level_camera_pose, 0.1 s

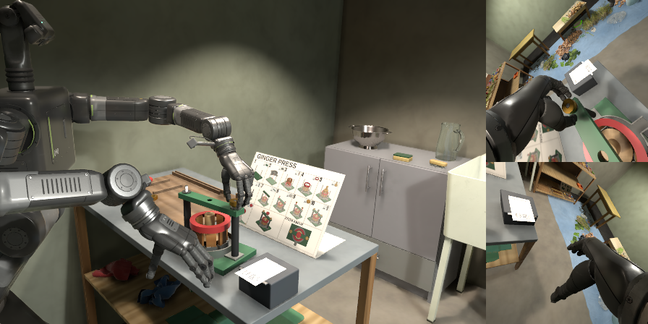R -125 444 702, 0 100 0, 100 0 -4, 96, tips 15 -12 123, 21 106 124, 4 106 125, -13 107 122, -28 104 102. L -20 429 1066, 0 100 1, -66 0 75, 38, tips 15 -20 124, 24 -73 126, 6 -73 125, -10 -41 62, -21 -39 57. Base. Camera 1434, 0 28 96, 100 -1 0
R469611426500600500600500496096t500500500i500500500m500500500r500500500l500500500 L495607517500600501434500575038t500500500i500500500m500500500r500500500l500500500 B500500500

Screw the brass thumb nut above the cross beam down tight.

L495607516499600500410499544038r500500501l500500502
